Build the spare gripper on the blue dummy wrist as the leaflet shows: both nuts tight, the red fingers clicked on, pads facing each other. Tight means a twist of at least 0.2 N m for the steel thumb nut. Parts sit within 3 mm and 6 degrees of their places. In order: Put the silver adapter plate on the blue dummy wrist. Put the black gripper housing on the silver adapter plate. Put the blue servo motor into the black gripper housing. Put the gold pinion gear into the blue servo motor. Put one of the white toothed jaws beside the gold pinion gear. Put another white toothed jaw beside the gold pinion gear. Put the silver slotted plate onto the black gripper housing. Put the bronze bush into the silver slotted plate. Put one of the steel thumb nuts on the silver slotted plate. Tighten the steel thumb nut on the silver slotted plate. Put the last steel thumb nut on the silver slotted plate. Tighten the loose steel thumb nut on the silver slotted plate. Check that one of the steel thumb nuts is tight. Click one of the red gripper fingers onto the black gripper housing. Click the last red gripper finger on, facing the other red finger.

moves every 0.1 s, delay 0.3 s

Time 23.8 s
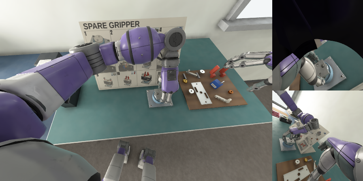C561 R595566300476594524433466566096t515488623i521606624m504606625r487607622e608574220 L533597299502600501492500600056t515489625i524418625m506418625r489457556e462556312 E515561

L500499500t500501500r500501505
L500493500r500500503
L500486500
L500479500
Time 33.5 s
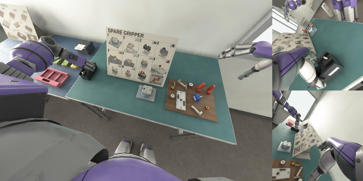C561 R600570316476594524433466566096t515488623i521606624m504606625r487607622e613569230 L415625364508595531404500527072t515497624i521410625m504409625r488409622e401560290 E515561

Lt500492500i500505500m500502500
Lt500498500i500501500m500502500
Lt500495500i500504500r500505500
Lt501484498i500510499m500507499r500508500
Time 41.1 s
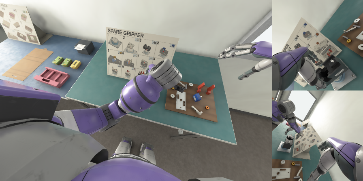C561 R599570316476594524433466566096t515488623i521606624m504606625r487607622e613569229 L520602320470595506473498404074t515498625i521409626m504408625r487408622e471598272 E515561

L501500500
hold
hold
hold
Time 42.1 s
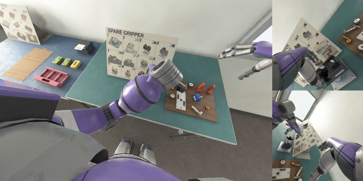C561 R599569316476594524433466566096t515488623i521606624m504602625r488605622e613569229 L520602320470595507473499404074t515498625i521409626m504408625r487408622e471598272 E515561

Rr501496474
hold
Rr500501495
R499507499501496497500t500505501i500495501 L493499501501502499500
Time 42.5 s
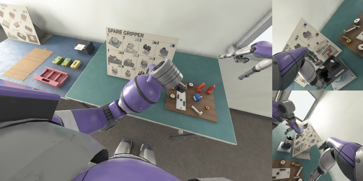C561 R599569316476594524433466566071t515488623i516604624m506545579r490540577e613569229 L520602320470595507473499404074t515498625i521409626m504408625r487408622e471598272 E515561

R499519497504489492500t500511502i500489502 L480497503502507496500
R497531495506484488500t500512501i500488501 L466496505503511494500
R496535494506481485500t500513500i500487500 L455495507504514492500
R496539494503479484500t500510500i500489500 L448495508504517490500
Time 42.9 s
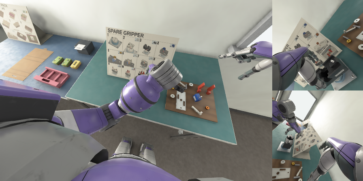C561 R599570316477594524432467565070t515489623i515604624m506543575r490540566e613569229 L519601321470595508473499404074t515498625i521409626m504408625r487408622e470598272 E515561

R497541494500478484500t500511500i500488500 L443494508504519489500
R497542495496478486500t500512500i500488500 L442494509504519489500
R497543495492478488500t500511500i500488500 L440493509504520488500
R498541496489478491500t500509500i500495500 L442493509502520488500
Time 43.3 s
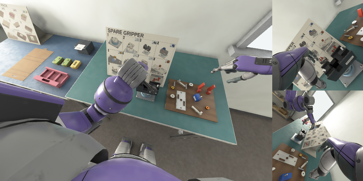C561 R599585313489596527412478541045t515505625i515587625m506543575r490540566e611571229 L503600324484597517454508411074t515498625i521409626m504408625r487408622e447601267 E515561

R499537497488480493500t500507500i500496500 L446494508501518488500
R499533498488482496500t500506498i500490498m500500498r500500499 L451494509500516489500
R498527498489485498500t500500499i500498500m500500499r500499500e496495523 L457495508500513490500e467469481
R499517498493490499500t500503499i500497499r500499500e499493515 L465496507500511492500
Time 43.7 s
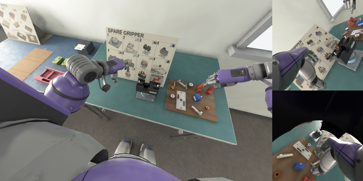C561 R598602311498599516401496512025t515518625i516574626m506543575r490540566e610571235 L480597327506597523433521428074t515498625i521409626m504408625r487408622e412590256 E515561

R501507499497496499500t501514497i502489497m500500498r500500498e501496506 L473497505500508493500
Rt500499500i499500500m500500501r500501500 L482497504500505496500
Rt500496501i499505501 L492500502499503498500
Rr500500502
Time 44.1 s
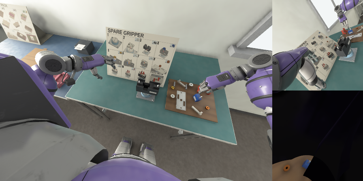C561 R598614309500600501400500491019t515522624i516569625m506543574r490540566e608570244 L462594330524595521424532443074t515498625i521409626m504408625r487408622e396577247 E515561

hold
L500501499
hold
hold
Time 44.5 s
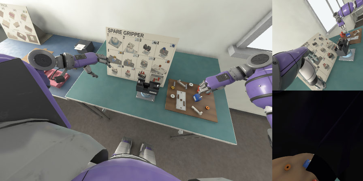C561 R598614309501600500401501490018t515523624i515570625m506543574r490541566e608569245 L457593332529594519422535447074t515498625i521409626m504408625r487408622e394575247 E515561

hold
R500512500
R500523500
R499527500
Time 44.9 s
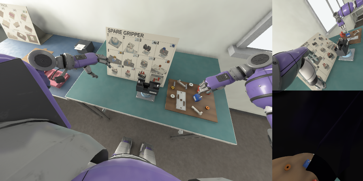C561 R598614309501600500400501490020t515522624i515570625m506543574r490540566e608569245 L457594331529594519422535447074t515498625i521409626m504408625r487408622e394575247 E515561

R500524500500500501500t500502500i500499500
R500519500t500504500i500497500
R500513500500500500500
R500507500t500504500i500497500
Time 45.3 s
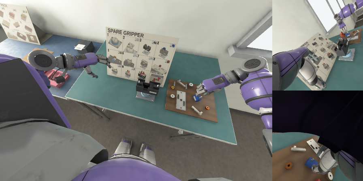C561 R598621309500600500400500490020t515522624i515570625m506543574r490540566e607571245 L457594331529594519422534447074t515498625i521409626m504408625r487408622e394575247 E515561

Ri500497500
Rt500503500i500497500
Rt500503500i500497500
Ri500497500
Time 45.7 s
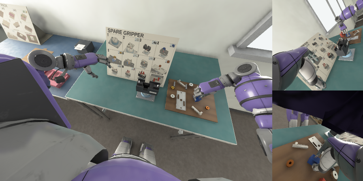C561 R598627309500600500400500490014t515526624i515568625m506543574r490540566e605573246 L457594331529594519422535447074t515498625i521409626m504408625r487408622e394575247 E515561

Rt500503500i500497500
Rt499503500i500497500
Rt499501500i500496500
Rt500503499i500497499m500500499r500500499
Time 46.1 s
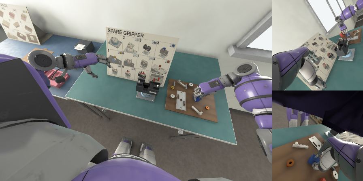C561 R598627309500600500400500490009t516529624i516564625m506543574r490540566e605573245 L457594331529594519422535447074t515498625i521409626m504408625r487408622e394575247 E515561

Rt501511497i501490497m500500497r500500497
Rt502518494i503484494
R500496500t502519494i503483494m500500497r500500497
R499491500i503482493m500500497r500500497
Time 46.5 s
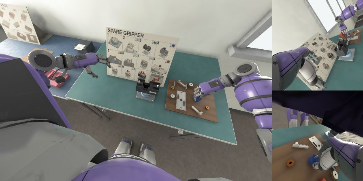C561 R598627309500600500400500490007t515530624i515562625m506543574r490540566e605573245 L457594331529594519422535447074t515498625i521409626m504408625r487408622e394575247 E515561

R493483501500498500500m500500497r500500497
R485476502500495500500m500500497r500500497
R473471505500488500500t502518494m500500497r500501497e501492509
R461469507500482500500e502485517
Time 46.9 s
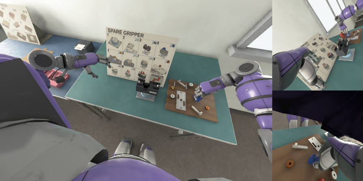C561 R597625309500600500400500490005t515532624i516561625m507544570r490540562e606573245 L457594331529594519422535447074t515498625i521409626m504408625r487408622e394575247 E515561

R451469508500478500500m500500497r500501497e502479525
R446471507499476501500e499477530
R443472508499476501500m500500497r500501498e493477536
R442473509499476501500e486476540
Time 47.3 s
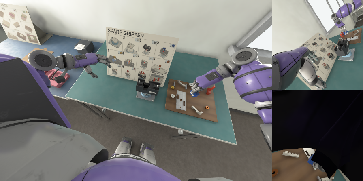C561 R585613311501600501404501471005t515532624i515561625m507544567r490541558e606569249 L457594332529594519422535447074t515498625i521409626m504408625r487408622e394575247 E515561

R441474509500475501500e480475543
R440476509500475501500m500501499r500501500e474475544
R439478508500475500500e467474545
R441481508500476500500e461474542
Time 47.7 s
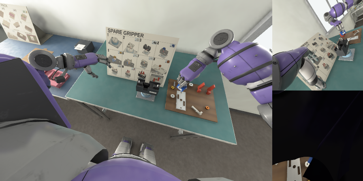C561 R561601315500600500420500440005t515532624i515561625m507544563r490542556e604560263 L457594332529594519422534447074t515498625i521409626m504408625r487408622e394575247 E515561

R442485508500477500500e455474539
R445492508500478500500e451481533 L500500500
R454503507500481501500e454486525
R465513505500485501500e461493516
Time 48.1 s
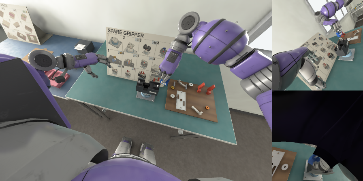C561 R536593318500600500447500415006t515532624i515561625m507545563r490543556e591549281 L457594331529594519422534447074t515498625i521409626m504408625r487408622e394575247 E515561

R479518504500490500500e473501508
R490518502500495500500
R497512500
R499503500501499500500
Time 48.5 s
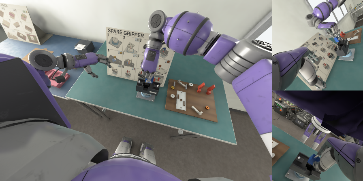C561 R518595321500600499470499405006t515532624i515561625m507545563r490543556e572543293 L457594332529594519422534447074t515498625i521409626m504408625r487408622e394575247 E515561

R500500500
hold
R501501500
R501503500500501501500
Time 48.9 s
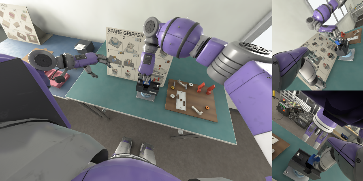C561 R517599321500600500473500404006t515532624i515561625m507545563r490543556e567544293 L457594331529594519422535447074t515498625i521409626m504408625r487408622e394575247 E515561

R501506500
R500507500
R500507500
R500506500
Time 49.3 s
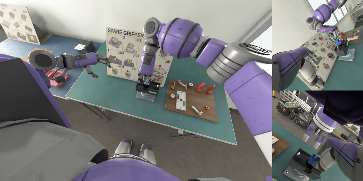C561 R517600321500600500473500404006t515532624i515561625m507545563r490543556e568545293 L457594331529594519422535447074t515498625i521409626m504408625r487408622e394575247 E515561

R500506500
R500506500
R500506500
R500506500
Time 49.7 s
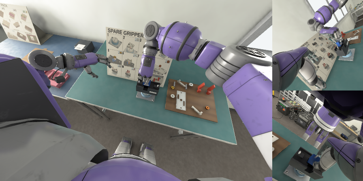C561 R517603321499600500473500404006t515532624i515561625m507545563r490543556e568546293 L457594331529594519422535447074t515498625i521409626m504408625r487408622e394575247 E515561

R500507500
R500509500
R500511500
R500512500
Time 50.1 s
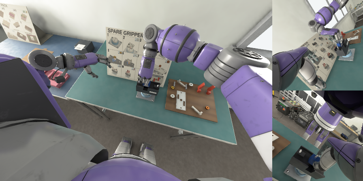C561 R517605321499600500473499404006t515532624i515561625m507545563r490543556e567548293 L457594331529594519422535447074t515498625i521409626m504408625r487408622e394575247 E515561

R500512500
R500510500
R500509500
R500506500
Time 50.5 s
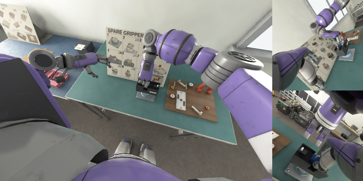C561 R517610321500600500473499404006t515532624i515561625m507545563r490543556e566550292 L457594331529594519422535447074t515498625i521409626m504408625r487408622e394575247 E515561

R500504500
hold
hold
Rt501514496i502487496
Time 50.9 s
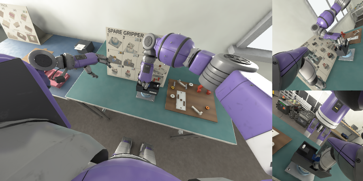C561 R517613321499600500473499404006t515532624i515561625m507545563r490543556e565552292 L457594331529594519422535447074t515498625i521409626m504408625r487408622e394575247 E515561

Rt501505499i501496499
Rt500499500i500501500
Rt500499500i500501500
Rt500498500i500501500
Rt500498500i500502500
Rt500495500i500505500m500500502r500499501
Rt500495500i500506500m500499506r500499505
Rr500497506
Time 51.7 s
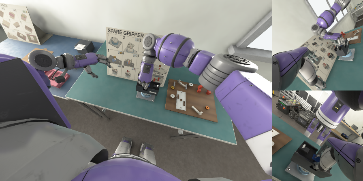C561 R517614321499600500473500404009t515530624i515563625m507545563r490543556e565552292 L457594331529594519422535447074t515498625i521409626m504408625r487408622e394575247 E515561

Rm499500506r500498507
R500499500m499500506r500499505
R500494500
R500486500t500499500r500500502
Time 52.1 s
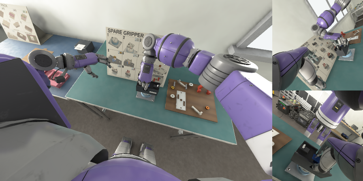C561 R517614321499600500473500404016t515525624i515569625m507544568r490541560e565552292 L457594331529594519422535447074t515498625i521409626m504408625r487408622e394575247 E515561

R500476500e506486503
R500470500m500500501
R500479500
hold
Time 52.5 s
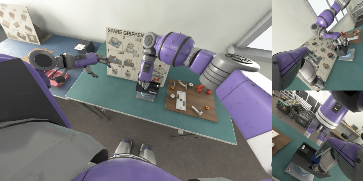C561 R517611321500600500473500404017t515524624i516570625m506543573r490540565e566551292 L457594331529594519422535447074t515498625i521409626m504408625r487408622e394575247 E515561

hold
hold
Ri499500500
Rt500496501i499505501
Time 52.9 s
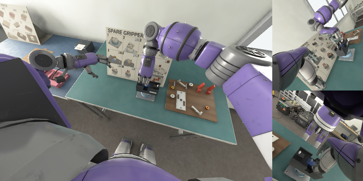C561 R517603321499600500473500404018t515524624i516570625m506543574r490540566e568546293 L457594331529594519422535447074t515498625i521409626m504408625r487408622e394575247 E515561

Rt500485502i499516502
Rt500473501i500524501
Rt500471498i500528497
Rt500478497i501519497
hold
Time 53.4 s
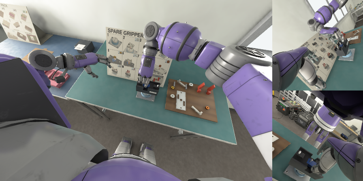C561 R517603321499600500473500404033t515514626i515582627m506543574r490540566e567546293 L457594332529594519422535447074t515498625i521409626m504408625r487408622e394575247 E515561

hold
Ri500501500
hold
hold
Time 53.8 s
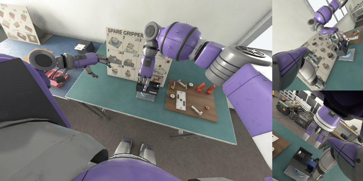C561 R517603321499600500473500404071t515488623i515605624m506543574r490540566e567546293 L457594332529594519422535447074t515498625i521409626m504408625r487408622e394575247 E515561

R501486499504506501500t500509501i500496501
R504473499509513501500t500515501i500491501
R515466501512519502500t500515499i500488501
R526471503512523504500t500512494i500490499e551486480
R537489505511524506500t500512487i499490491
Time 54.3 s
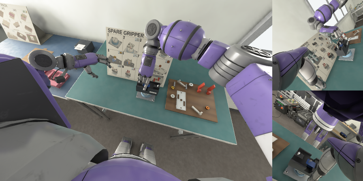C561 R517599321499600504467503406064t515493624i515601625m506543574r490540566e570546292 L457594331529594519422535447074t515498625i521409626m504408625r487408622e395575247 E515561

R545508507509526506500t501511485i500488484
R547525507506526506500t501510488i501489484
R545531508503526507500t500505494i501491490
R542535508499526507500t500503498i500497497
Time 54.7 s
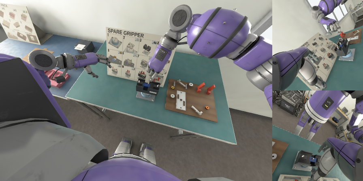C561 R529591324498598521438516423037t515512615i515585621m506543574r490540566e590541285 L457594332529594519422535447074t515498625i521409626m504408625r487408622e395575247 E515561

R540536509495526506500e517514476
R537536508491526504500t500503499i500498499m500500499r500500499e509512484
R535536508489525503500t500501500i500498500m501500500r500501500e502512491
R529533508489522502500t500502500i500497500r500500499
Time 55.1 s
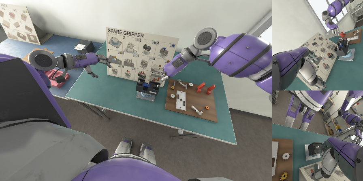C561 R547604327498597524413510452025t516519606i516575608m506543574r490540566e604549270 L457594332529594519422535447074t515498625i521409626m504408625r487408622e394575247 E515561

R522530506490519501500t501505499i501494498m500500497r500500498
R515526504491515500500t500499500i500499500m499500500r500500501
R510521503493512500500t500498501i499502501r500500501
R504512502496506499500t500497501m500500502
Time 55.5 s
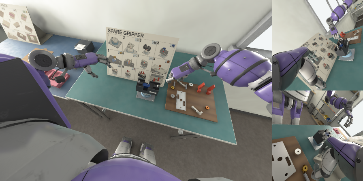C561 R561618329499600509401501483022t516521606i517573607m507543574r490540565e606553265 L457594332529594519422535447074t515498625i521409626m504408625r487408622e394575247 E515561

R501505500i500502500
hold
R500500500500500500500
hold
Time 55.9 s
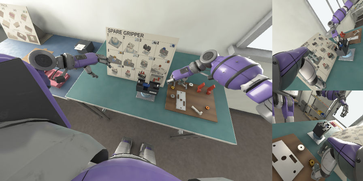C561 R564626330500600500400500497023t516520607i516573608m506543574r490540566e603557266 L457594331529594519422535447074t515498625i521409626m504408625r487408622e394575247 E515561

hold
R500510500500501500500
R501519500
R501523500500501501500
R500520501
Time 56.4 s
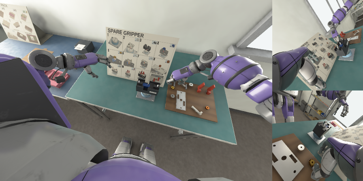C561 R564626330500600500400500497023t516520607i517574607m506543574r490540566e603557266 L457594332529594519422535447074t515498625i521409626m504408625r487408622e394575247 E515561

R500516500
R500511500
R500505500
R500502500
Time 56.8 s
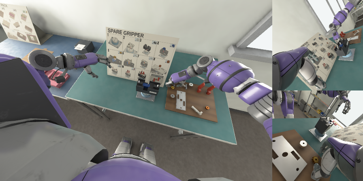C561 R565634330499600500400499499023t516520607i517574607m506543574r490540566e600561267 L457594331529594519422535447074t515498625i521409626m504408625r487408622e394575247 E515561

hold
Rt500503500i500498501
Rt500505500i500495501
Rt501505500
Ri501495500
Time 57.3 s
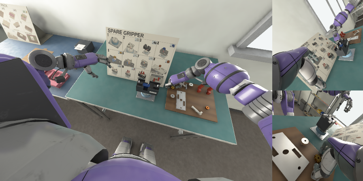C561 R565637330499600500400499499023t516520607i517574607m506543574r490540566e599563267 L457594332529594519422535447074t515498625i521409626m504408625r487408622e394575247 E515561

Ri501494500
Rt500501500i501494500
Rt500502500i500494500
Rt500499499i500499499
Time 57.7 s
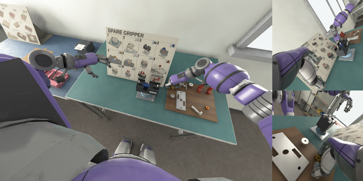C561 R564637330499600500400499499016t517525607i517568608m506543574r490540566e599563267 L457594332529594519422535447074t515498625i521409626m504408625r487408622e394575247 E515561

Rt500502499i500497498m500500499r500500499
Rt500503498i501496497m500500497r500500497
Ri501497498
Rt500503499i501496499m500500497r500500497
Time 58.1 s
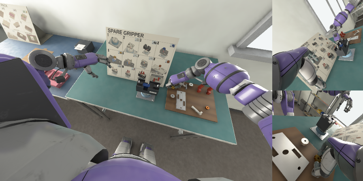C561 R564637330499600500400499499013t517526607i518564609m506543574r490540566e599563267 L457594332529594519422535447074t515498625i521409626m504408625r487408622e394575247 E515561

Rt500501499m500500497r500500497
Ri500496499m500500497
Rr500501498
hold
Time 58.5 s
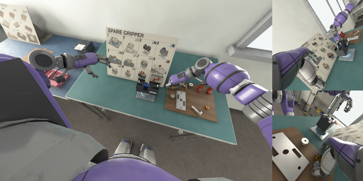C561 R565637330500600500400500499012t518527606i518564608m506543571r490540563e599563267 L457594332529594519422535447074t515498625i521409626m504408625r487408622e394575247 E515561

R500498500
R500496500
R500493500
R500489500500501500500
